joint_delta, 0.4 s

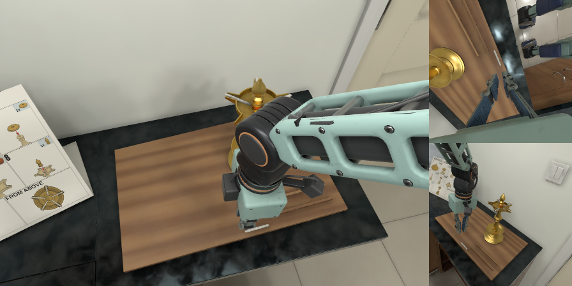R joints 51 24 65 129 -26 42 -57, 385 61 111, 1 8 -100, -100 2 -1, 14. Torso joints 337. Base. Camera 206 119 657, 55 -4 -83, -14 -99 -5

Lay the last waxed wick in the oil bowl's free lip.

R361558374521359444569500 B500500500
